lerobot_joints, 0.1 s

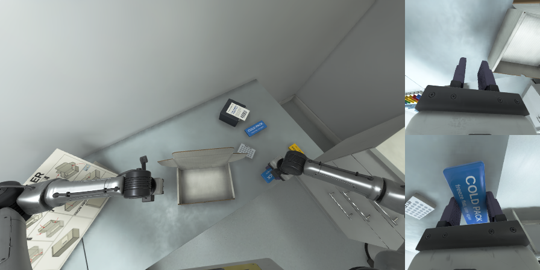R joints 29 70 -73 116 52 -63 113, 314 -371 51, 0 0 -100, -87 -49 0, 52. L joints 56 50 -95 137 52 -85 89, 284 178 153, 0 0 -100, -1 -100 0, 27. Torso joints 443. Base. Head -6 66. Camera 219 -7 789, 40 -4 -91, -11 -99 0
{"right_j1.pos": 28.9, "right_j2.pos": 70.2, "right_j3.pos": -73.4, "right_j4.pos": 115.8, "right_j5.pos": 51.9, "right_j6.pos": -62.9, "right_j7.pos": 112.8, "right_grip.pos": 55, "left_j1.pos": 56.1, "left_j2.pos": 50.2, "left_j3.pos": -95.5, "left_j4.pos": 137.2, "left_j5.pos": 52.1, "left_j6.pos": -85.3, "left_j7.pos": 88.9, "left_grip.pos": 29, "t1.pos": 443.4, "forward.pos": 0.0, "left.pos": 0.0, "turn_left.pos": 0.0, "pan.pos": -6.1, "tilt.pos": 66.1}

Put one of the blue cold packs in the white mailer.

{"right_j1.pos": 31.2, "right_j2.pos": 68.2, "right_j3.pos": -73.8, "right_j4.pos": 124.4, "right_j5.pos": 49.7, "right_j6.pos": -70.8, "right_j7.pos": 109.4, "right_grip.pos": 50, "left_j1.pos": 56.1, "left_j2.pos": 50.2, "left_j3.pos": -95.5, "left_j4.pos": 137.2, "left_j5.pos": 52.1, "left_j6.pos": -85.3, "left_j7.pos": 88.8, "left_grip.pos": 29, "t1.pos": 443.3, "forward.pos": 0.0, "left.pos": 0.0, "turn_left.pos": 0.0, "pan.pos": -5.9, "tilt.pos": 66.0}
